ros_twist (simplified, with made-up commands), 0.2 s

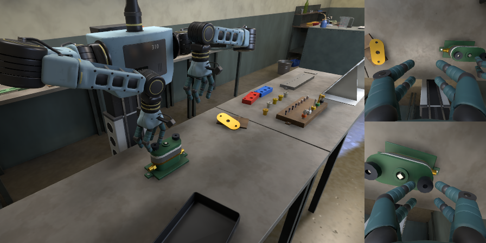R 304 -150 120, -10 -3 -99, 25 -97 1, 35, tips 19 -25 131, 19 26 131, -19 25 131, -19 -26 131. L 328 72 233, 0 0 -100, 0 -100 0, 38, tips 19 27 131, 19 -27 131, -19 -27 131, -19 27 131. Base. Camera 834 -503 554, -63 60 -49, 70 72 -2

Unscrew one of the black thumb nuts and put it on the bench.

right_twist: {linear: {x: 0.008, y: 0.038, z: 0.000}, angular: {x: 0.00, y: 0.01, z: -2.13}}
right_gripper: {position: 0.035}
right_thumb: {thumb_x: 0.000, thumb_y: 0.000, thumb_z: 0.000}
right_index: {index_x: 0.000, index_y: 0.000, index_z: 0.000}
right_middle: {middle_x: 0.000, middle_y: 0.000, middle_z: 0.000}
right_ring: {ring_x: 0.000, ring_y: 0.000, ring_z: 0.000}
left_twist: {linear: {x: 0.000, y: 0.000, z: 0.000}, angular: {x: 0.00, y: 0.00, z: 0.00}}
left_gripper: {position: 0.038}
left_thumb: {thumb_x: 0.000, thumb_y: 0.000, thumb_z: 0.000}
left_index: {index_x: 0.000, index_y: 0.000, index_z: 0.000}
left_middle: {middle_x: 0.000, middle_y: 0.000, middle_z: 0.000}
left_ring: {ring_x: 0.000, ring_y: 0.000, ring_z: 0.000}
cmd_vel: {linear: {x: 0.000, y: 0.000}, angular: {z: 0.00}}
